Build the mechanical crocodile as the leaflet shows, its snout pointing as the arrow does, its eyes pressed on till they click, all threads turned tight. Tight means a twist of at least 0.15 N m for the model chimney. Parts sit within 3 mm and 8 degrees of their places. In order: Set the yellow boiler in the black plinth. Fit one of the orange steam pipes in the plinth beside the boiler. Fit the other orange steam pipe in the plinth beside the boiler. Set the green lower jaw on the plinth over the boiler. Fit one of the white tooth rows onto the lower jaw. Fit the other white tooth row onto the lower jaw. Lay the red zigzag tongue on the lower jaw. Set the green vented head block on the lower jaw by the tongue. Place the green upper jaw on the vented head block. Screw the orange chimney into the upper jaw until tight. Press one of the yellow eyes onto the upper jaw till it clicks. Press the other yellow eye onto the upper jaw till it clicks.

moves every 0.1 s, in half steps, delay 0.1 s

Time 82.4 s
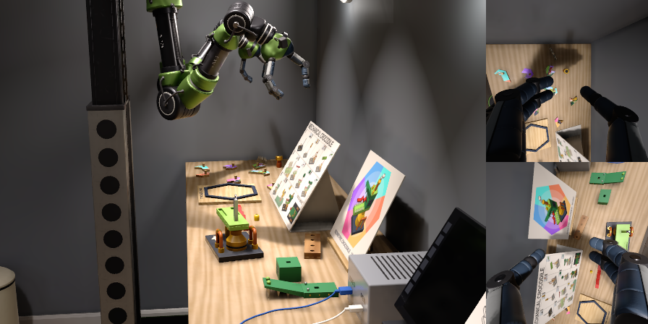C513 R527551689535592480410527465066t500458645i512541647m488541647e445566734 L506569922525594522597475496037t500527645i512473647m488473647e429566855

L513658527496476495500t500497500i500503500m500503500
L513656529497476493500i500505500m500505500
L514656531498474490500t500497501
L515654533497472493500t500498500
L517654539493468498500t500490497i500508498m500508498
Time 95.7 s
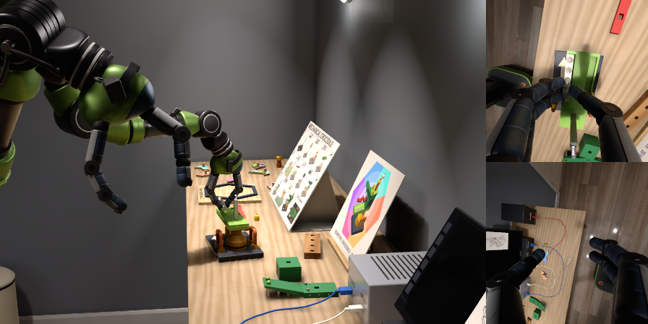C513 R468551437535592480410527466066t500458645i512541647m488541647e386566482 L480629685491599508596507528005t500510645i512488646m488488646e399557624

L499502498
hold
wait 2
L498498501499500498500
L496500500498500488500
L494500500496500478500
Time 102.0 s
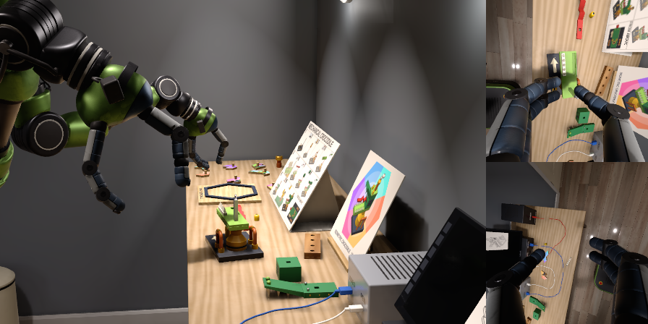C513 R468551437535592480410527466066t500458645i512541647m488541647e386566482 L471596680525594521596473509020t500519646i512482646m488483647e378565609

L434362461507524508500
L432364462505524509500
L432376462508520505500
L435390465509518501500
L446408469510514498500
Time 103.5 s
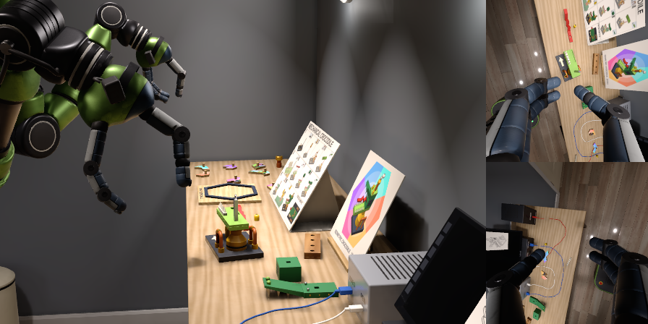C513 R468551437535592480410527466066t500458645i512541647m488541647e386566482 L448551667532591526594472482020t500519646i512482646m488483647e375566608

B504518501
B507531501
B509542501
L498508518498500501500 B511550502
L498504511 B512556502
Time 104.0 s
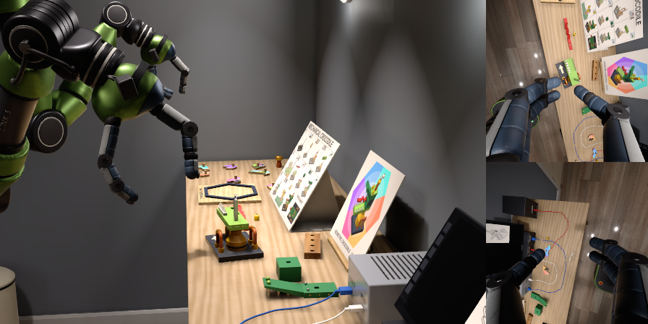C513 R470551452535592480410527466066t500458645i512541647m488541647e388566495 L449551682532591527595472483020t500519646i512482646m488483647e376566621

B513558502
B512557502
B511552502
B509544501
B508535501
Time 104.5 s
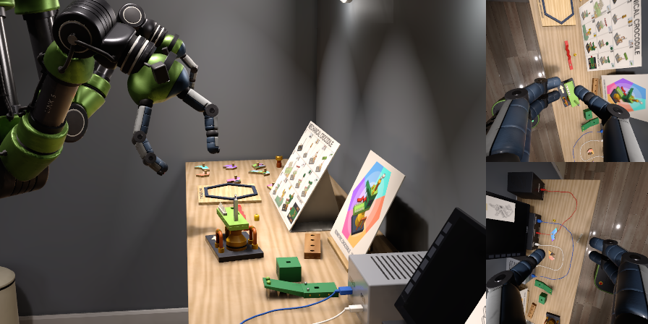C513 R475551486535591480410527465066t500458645i512541647m488541647e392566526 L452551715531591526595473484020t500519646i512482646m488483647e379566653

B505524501
B502511500
hold
hold
hold
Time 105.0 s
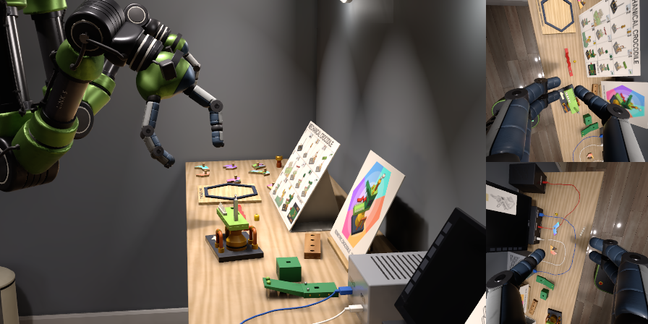C513 R476551494535592480410527465066t500458645i512541647m488541647e394566538 L453551723531591526595473484020t500519646i512482646m488483647e380566664

hold
hold
hold
hold
hold
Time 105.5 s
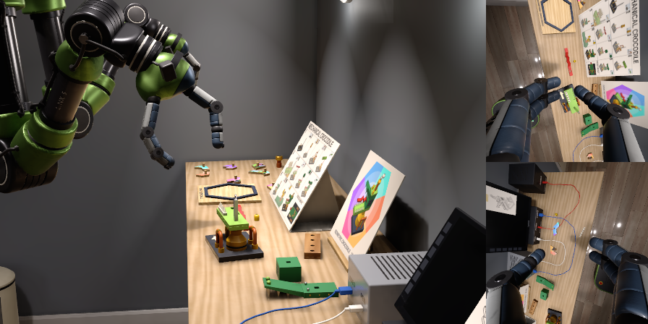C513 R476551494535592480410527465066t500458645i512541647m488541647e394566537 L453551723531591526595473484020t500519646i512482646m488483647e381566664

hold
hold
hold
hold
R502532499506506504500t500503500i500497500m500498500
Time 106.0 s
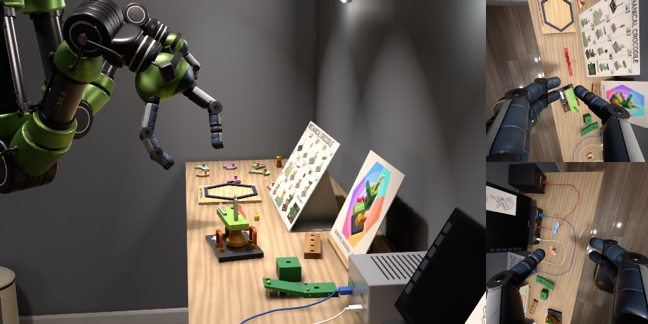C513 R476551493535592480410527465066t500458645i512541647m488541647e394566538 L453551723531591527595473484020t500519646i512482646m488483647e380566664

R505568496509512507500t500511500i500489500m500489500
R509608495512516508500t500512500i500488500m500488500
R510632492511518506500t500512500i500488500m500488500
R510646492510520503500t500512500i500488500m500487500
R510652492508520499500t500503499i500497499m500497499
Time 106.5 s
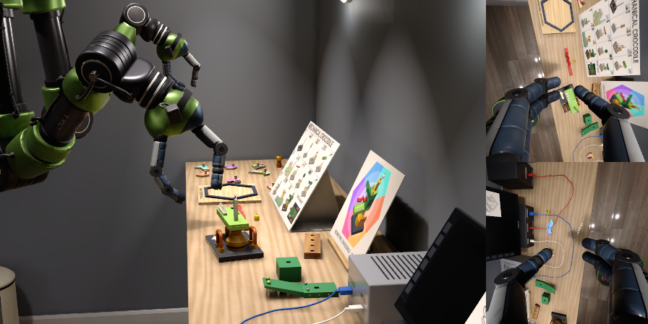C513 R477566493530594483407525474044t500469645i512530647m488531647e389566542 L453551723531591526595473484020t500519646i512482646m488483647e380566664

R509654495507520495500t500510497i500492498m500491497
R511654494504520494500t500501500i500499500m500498499
R512654493504522494500t500509498i500493499m500492499
R514654491507524495500t500499502i500499501m500500501
R515654488510526503500t500504500i500497500m500498500
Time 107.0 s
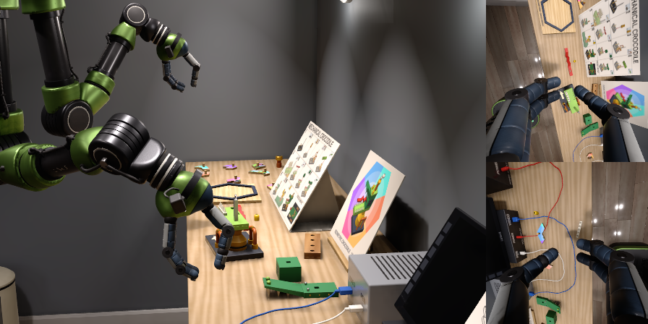C513 R481601491529594484404527491024t500480644i512521646m488520645e380566549 L453551723531591526595473484020t500519646i512482646m488483647e380566664

R518650487514528510500t500510497i500492498m500493498
R521638488519528523500t500498501i500500501m500501501
R521624488525528531500i500502501
R519602488524526536500
R515584490521520533500
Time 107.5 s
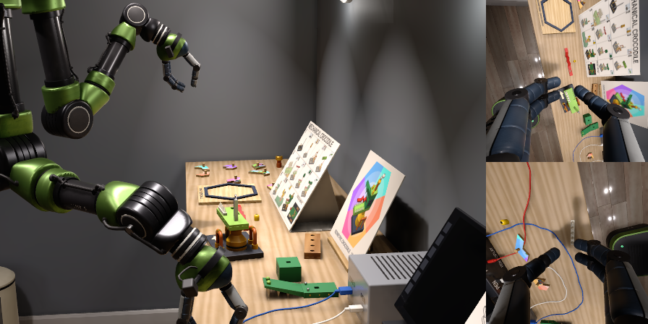C513 R484631488514599493402514513023t500480645i512519646m488520646e387566544 L453551723531591526595473484020t500519646i512482646m488483647e381566664

R509564495513512523500t500499500
R503550497507506512500
R499530498502502506500
R497514499
hold
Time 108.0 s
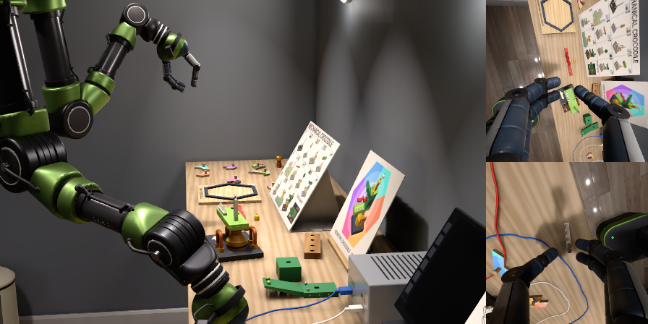C513 R486643487500600500402500521026t500478645i512521647m488521647e398565536 L453551723531591527595473484020t500519646i512482646m488483647e380566664

R498500501
hold
hold
R498520501
R497540503500498500500
R495556504
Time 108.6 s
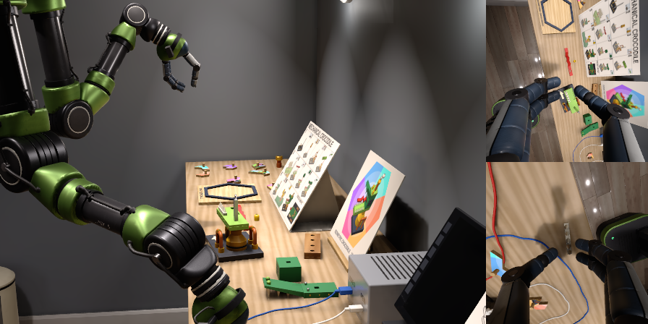C513 R486645488500600500402500521026t500478645i512521647m488521647e399565536 L453551723531591527595473484020t500519646i512482646m488483647e380566664

R497560503500498500500
R496554501
R498542501
R498526501
hold
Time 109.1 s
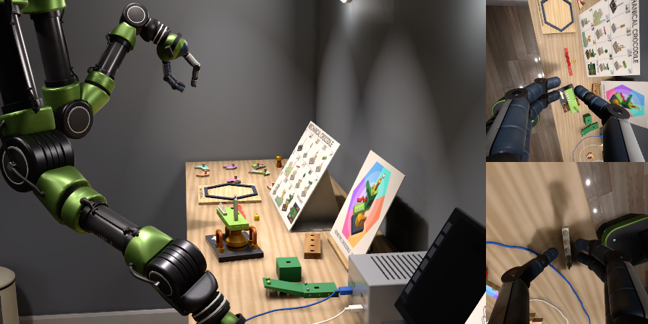C513 R486655488500600500402500520026t500478645i512521647m488521647e402564534 L453551723531591527595473484020t500519646i512482646m488483647e380566664

hold
hold
hold
Rt500505500i500495500m500495500
hold
Rt500505500i500495500m500495500
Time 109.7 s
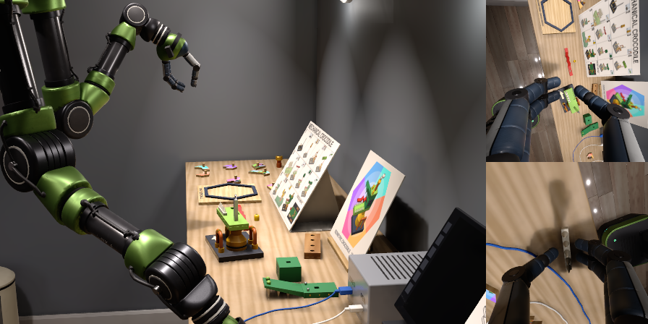C513 R486657488500600500402500519022t500480645i512519647m488519647e403564534 L453551723531591527595473484020t500519646i512482646m488483647e380566664

Rt500505500i500495500m500495500
Rt500505500i500495500m500495500
Rt500505500i500495500m500495500
Rt500505500i500495500m500494500
Rt500501500i500495500m500494500
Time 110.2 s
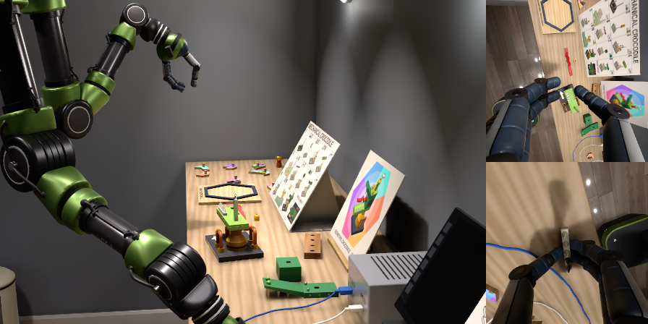C513 R486657488500600500402500519008t500487646i512512647m488512647e403564534 L453551723531591527595473484020t500519646i512482646m488483647e380566664

Rt500503499i500498499m500498499
Rt500507496i500495497m500495497
Rt500512494i500493496m500493496
Rt500511495
R499486498i500492497m500492497
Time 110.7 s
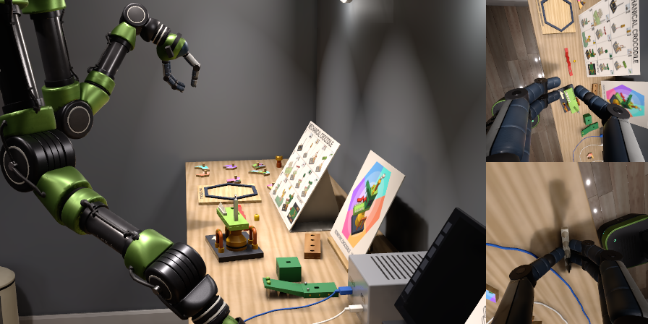C513 R486657488500600500402500519005t500489645i512511646m488511647e403564534 L453551723531591527595473484020t500519646i512482646m488483647e380566664

R497462499
R498444501
R498436501
R498446501
R498466501
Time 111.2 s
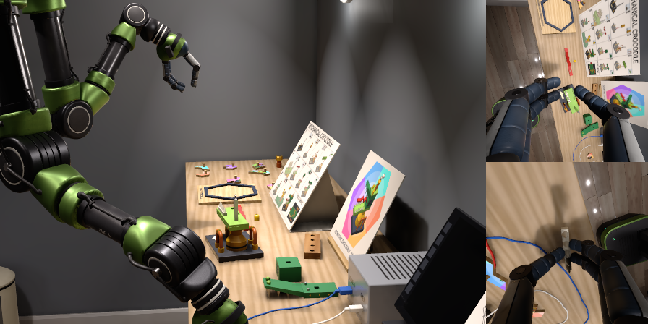C513 R486650488500600500402500519005t500489645i512511646m488511647e400564535 L453551723531591527595473484020t500519646i512482646m488483647e380566664

hold
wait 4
R499498498
hold
R499500498
hold
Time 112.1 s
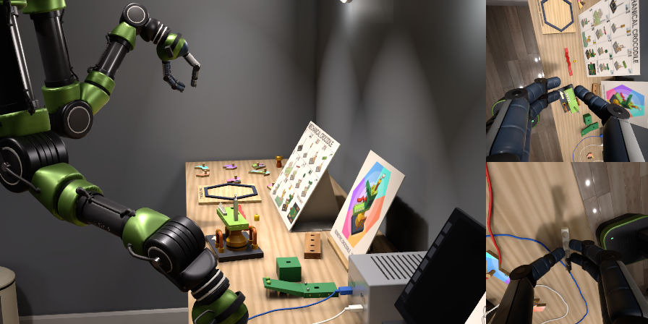C513 R486646488500600500402500519005t500489645i512511646m488511647e399565536 L453551723531591527595473484020t500519646i512482646m488483647e380566664

hold
hold
R497476503494492489500
R496452506487484477500
R492420514481472467500
R490398519477464462500t500509497i500491497m500491496
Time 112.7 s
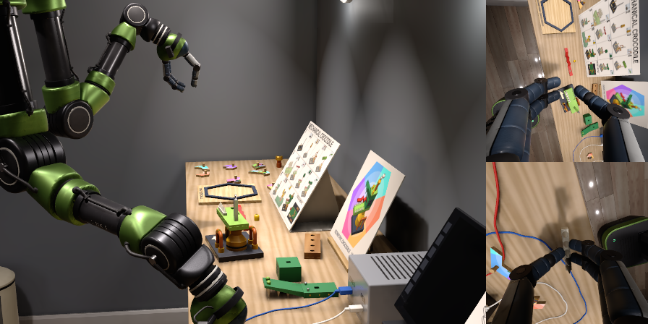C513 R486643488505600497401505516005t500489645i512511646m488511647e396565538 L453551723531591527595473484020t500519646i512482646m488483647e380566664

R491380523477458468500
R494374524480456480500
R498382522485460489500
R499396520489466494500
R498414518492474495500
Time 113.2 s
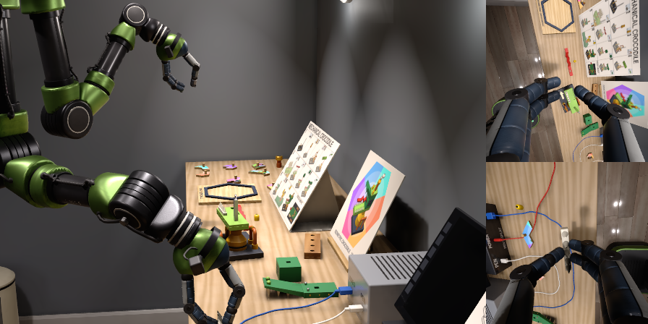C513 R485622492525596487403524489005t500488645i512511647m488510646e383566546 L453551723531591527595473484020t500519646i512482646m488483647e380566664

R497430514492480495500
R496442512494488496500
R497454510
R498470507
R499484503500498500500
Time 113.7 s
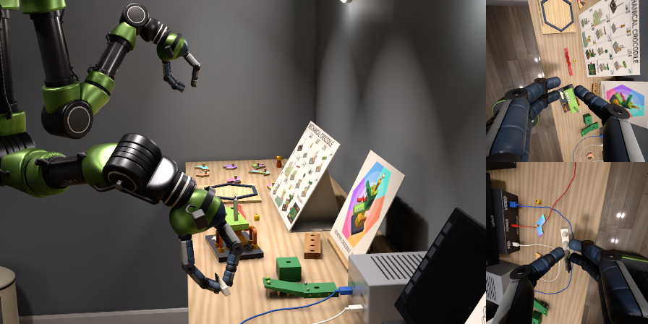C513 R485606495531594485407526472005t500488645i512511647m488510646e381566547 L453551723531591527595473484020t500519646i512482646m488483647e380566664

R498494501
hold
hold
hold
B500501500
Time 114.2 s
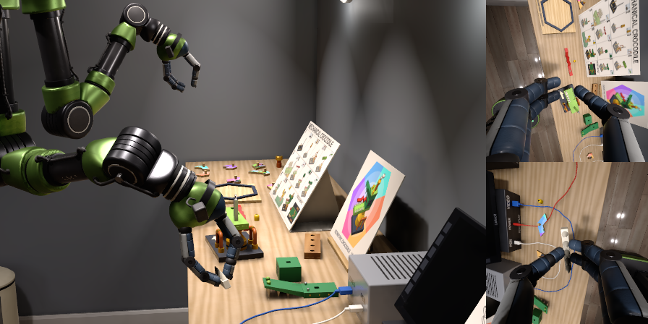C513 R485603496531594485408526471005t500488645i512511647m488510646e381566547 L453551723531591527595473484020t500519646i512482646m488483647e380566664

B501505500
B501510500
B501516500
B502521500
B503526500
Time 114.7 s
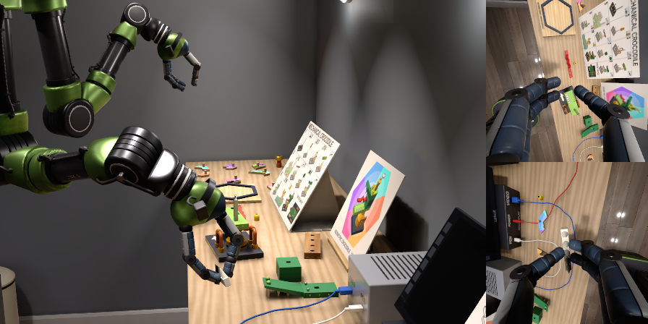C513 R486604500531594486408526471005t500488645i512511647m488510646e381566551 L453551727531591527595473483020t500519646i512482646m488483647e380566668

B504531500
B504536500
B504540501
B504544501
B505548500
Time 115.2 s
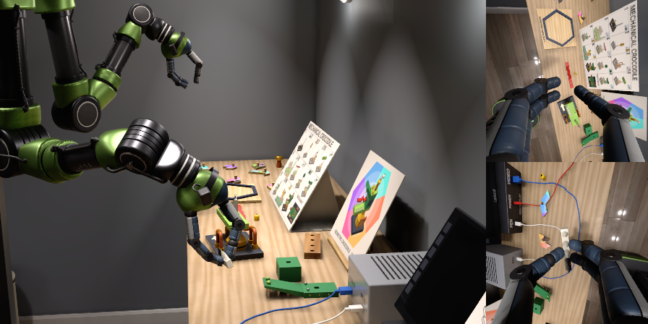C513 R486604518531594486408526471005t500488645i512511647m488510646e382566570 L453551745531591527595473484020t500519646i512482646m488483647e381566686

B506552500
B506555500
B506558500
B506561501
B507563501
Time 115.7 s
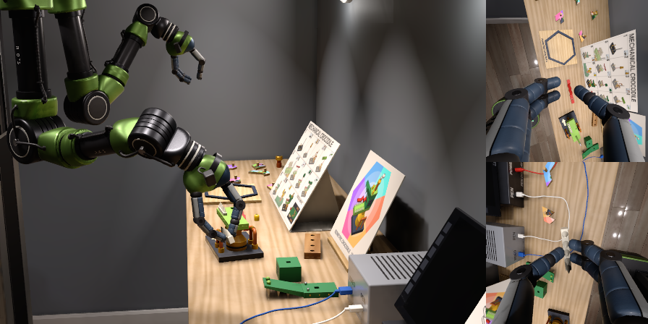C513 R486604551531594486408526471005t500488645i512511647m488510646e382566599 L453551778531591527595473484020t500519646i512482646m488483647e381566715

B507565500
B507567500
B507568501
B507568501
B507569500
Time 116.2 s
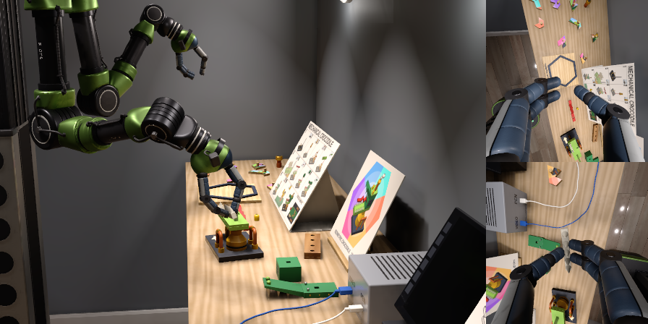C513 R486603588531594486408526471005t500488645i512511647m488510646e382566635 L453551815531591527595473484020t500519646i512482646m488483647e381566752

B508569500
B508568500
B507567501
B507565501
B507563500
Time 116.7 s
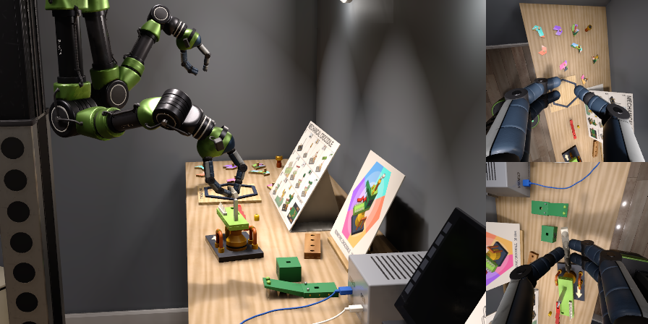C513 R487603623531594485408526471005t500488645i512511647m488510646e382566674 L453551850531591527595473484020t500519646i512482646m488483647e381566790

B506562500
B506560500
B506556500
B506552501
B505549501
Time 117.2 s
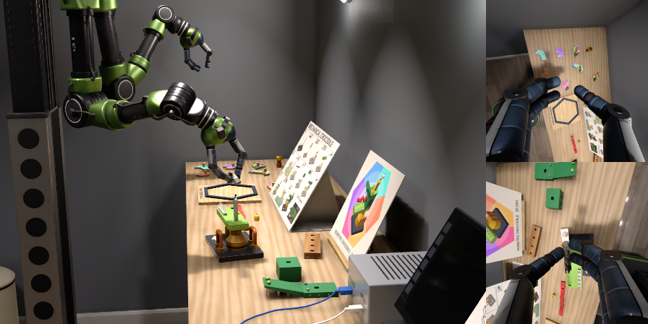C513 R487603660531594485408526471005t500488645i512511647m488510646e382566707 L453551887531591527595473484020t500519646i512482646m488483647e381566824

B505545500
B504541500
B504537500
B503532500
B503527500
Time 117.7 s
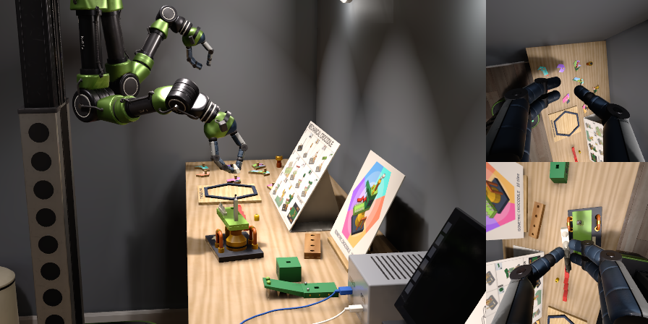C513 R487603683531594485408526471005t500488645i512511647m488510646e382566732 L453551910531591527595473484020t500519646i512482646m488483647e381566848

B502522500
B502517500
B501512500
B501506500
hold
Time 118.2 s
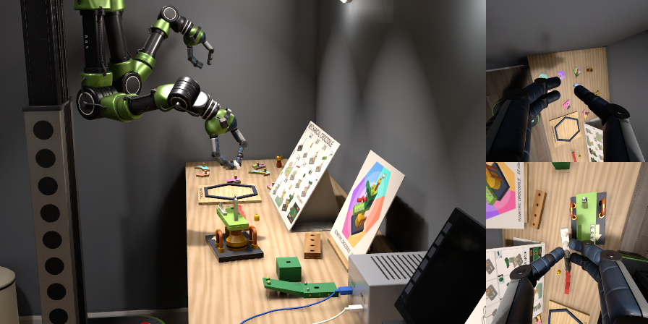C513 R487603693531594485408526470005t500488645i512511647m488510646e382566743 L453551920531591527595473484020t500519646i512482646m488483647e381566859

hold
hold
hold
hold
Rt500509497i500491496m500492497
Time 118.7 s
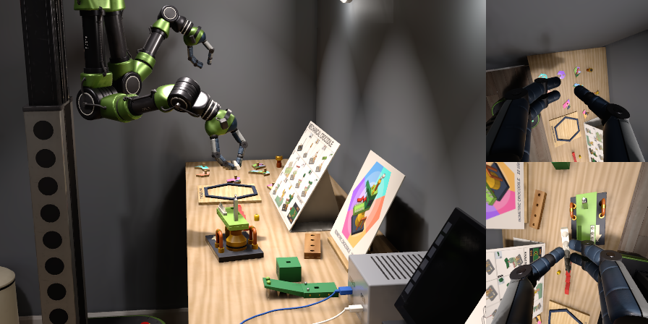C513 R487603692531594486408526471005t500488645i512511647m488510646e383566743 L453551919531591527595473484020t500519646i512482646m488483647e381566860

hold
hold
hold
R499528498504502511500
R499558498507502523500
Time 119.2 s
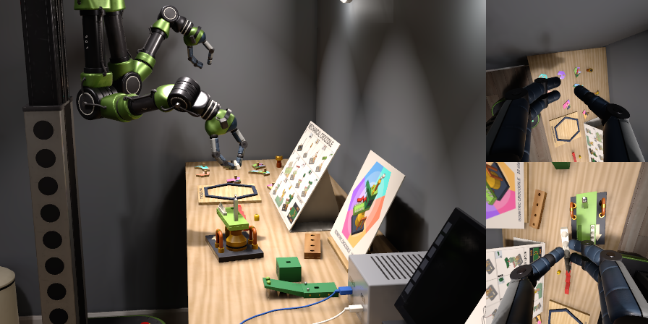C513 R487604693531594486408526471005t500488645i512510646m488511646e383566743 L453551920531591527595473484020t500519646i512482646m488483647e381566860

R500588496510502532500
R500602496512502538500
R502598495513502540500
R502584493512502538500
R500566494510502531500
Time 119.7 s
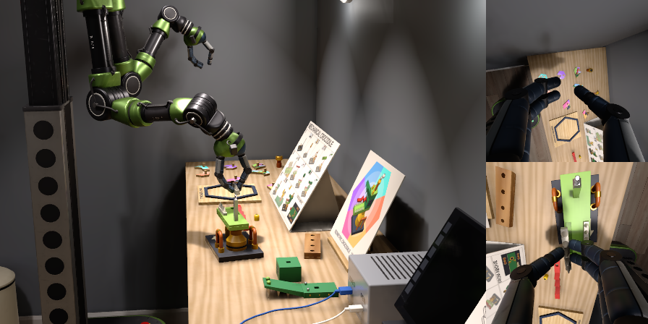C513 R487620692510599493404507473005t500488645i512510646m488511646e392566737 L453551920531591527595473484020t500519646i512482646m488483647e381566860

R500550496506502521500
R499532496
hold
hold
hold
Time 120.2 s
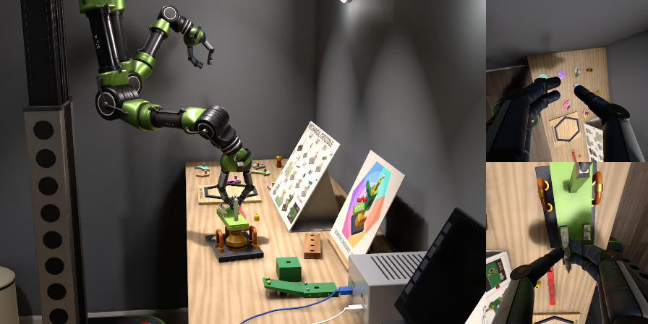C513 R487631691495600497404494474005t500488645i512510646m488511646e399565733 L453551919531591527595473484020t500519646i512482646m488483647e381566860

hold
R500500500497500503500
R501502502491500510500
R503504503487502516500
R504506505481502518500
R503506503485502516500
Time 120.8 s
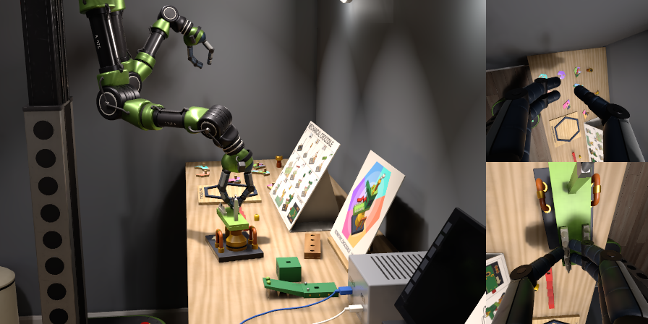C513 R487631691490599494404489475005t500488645i512510646m488511646e401565733 L453551919531591527595473484020t500519646i512482646m488483647e381566860

R501508502489500511500
R498506501
R499506503
R500502504
R500502506
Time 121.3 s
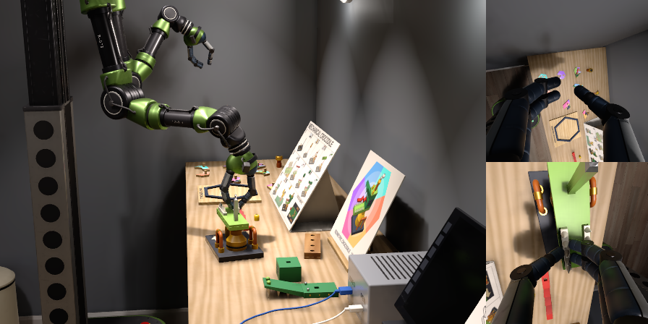C513 R488633692483598486405480476005t500488645i512510646m488511646e403564732 L453551920531591527595473484020t500519646i512482646m488483647e381566860

R498502505502500495500
R494502502504500488500
R491502499507498480500
R489504500508498476500
R491504499509498477500
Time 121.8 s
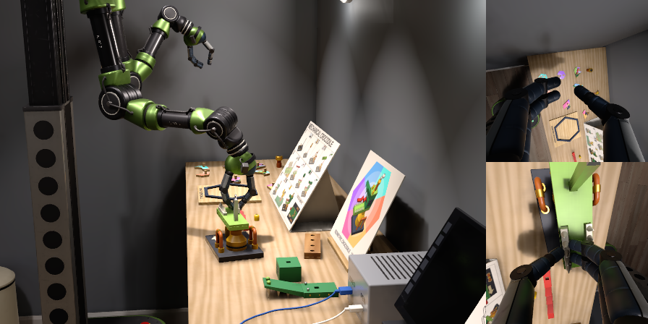C513 R488633692488599488404485476005t500488645i512510646m488511646e401565733 L453551919531591527595473484020t500519646i512482646m488483647e381566860

R495504498510500488500
R497504497511500496500
R499506496513500501500
R499506496510500503500
R499506496507500502500
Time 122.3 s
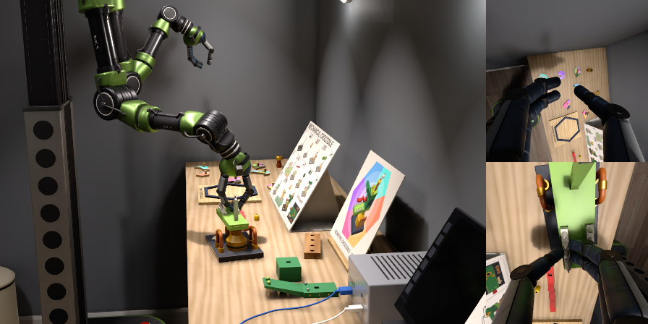C513 R487634692497600495403496475005t500488645i512510646m488510646e398565734 L453551920531591527595473484020t500519646i512482646m488483647e381566860

hold
hold
hold
R499500498
hold
hold
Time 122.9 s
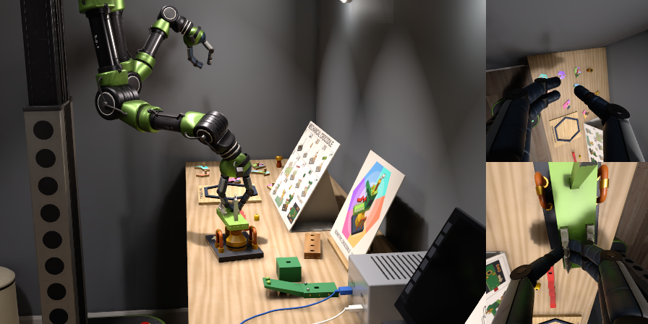C513 R487634692496600499403496475005t500488646i512510646m488510646e400565733 L453551920531591527595473484020t500519646i512482646m488483647e381566860

hold
R497498499
hold
Rt500510496i500492497m500493498
hold
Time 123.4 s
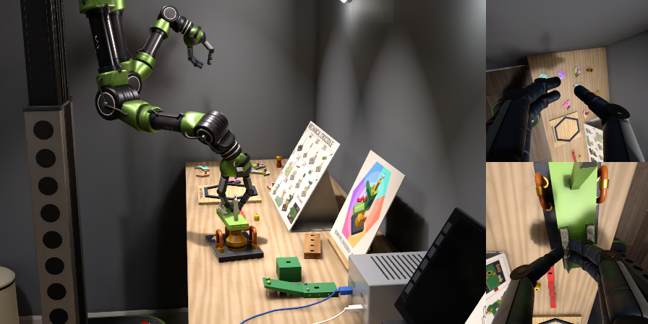C513 R487634692496600498403496475005t500488646i512510646m488510646e399565733 L453551920531591527595473484020t500519646i512482646m488483647e381566860

R498500501i500493497
R498502501t500505498i500496498m500497498
R498504501t500499500i500500499m500500499
R498506501t500498500i500501500m500502500
Rt500497500i500503500m500503500
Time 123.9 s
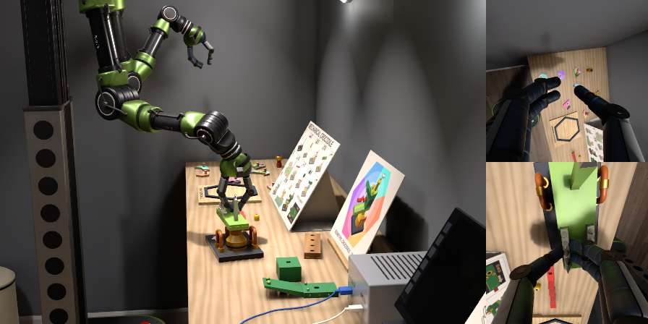C513 R487634692496600498403496475007t500486646i512511646m488511646e399565733 L453551920531591527595473484020t500519646i512482646m488483647e381566860

Rt500497500i500504501m500505501
Rt500496500i500506501m500507501
Ri500507501m500508501
Ri500508501m500508501
Ri500508502m500508502
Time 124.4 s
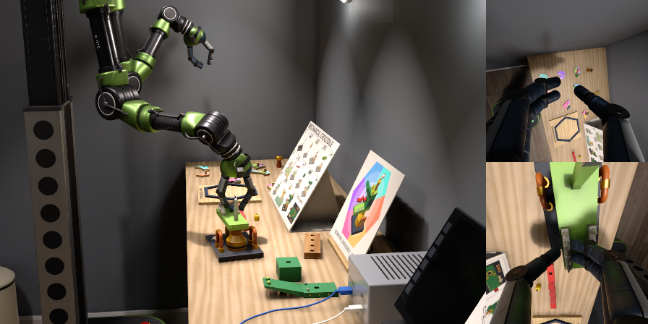C513 R487634692496600498403496475015t500482646i512513646m488514645e400565733 L453551920531591527595473484020t500519646i512482646m488483647e381566860

Ri500507502
Ri500506502
Ri500506502m500505502
R496502500
hold
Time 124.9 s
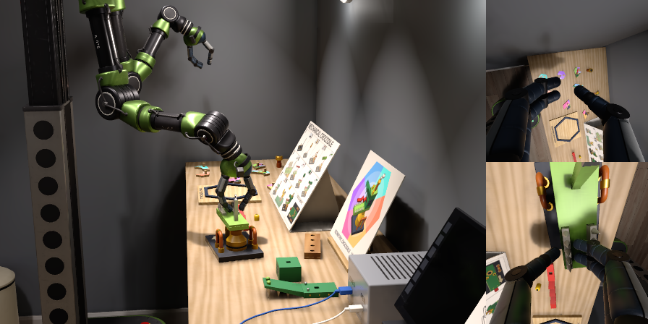C513 R487634692496600498403496475020t500481646i512518646m488518646e400565733 L453551920531591527595473484020t500519646i512482646m488483647e381566860

R496482500m500504502
R496454500
R497430499500500500500i500499500m500501501
R497422499i500496499m500497499
R496438500m500496499
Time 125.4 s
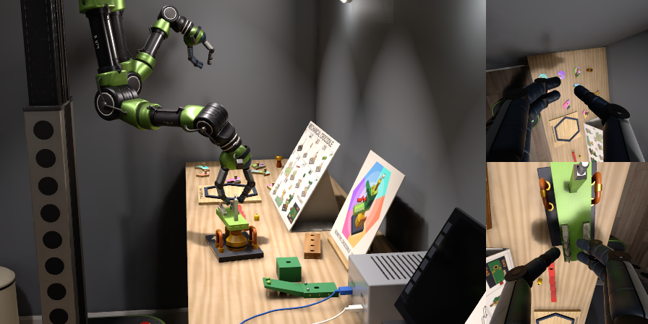C513 R487627692496600498403496475023t500481646i512522648m488522648e399565733 L453551919531591527595473484020t500519646i512482646m488483647e381566860

R497462499i500497499
Rm500498499
hold
R498498501
hold
Rm500501500
